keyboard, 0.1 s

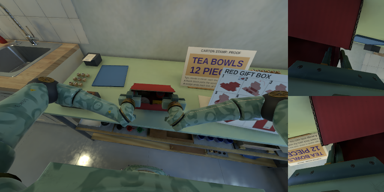R 158 439 365, 9 32 94, -100 0 9, 2. L -63 439 384, 9 32 94, -100 1 9, 26. Base. Head 6 52. Camera 540, 0 78 62, 100 0 0

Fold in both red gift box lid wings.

R> x2 L> z6
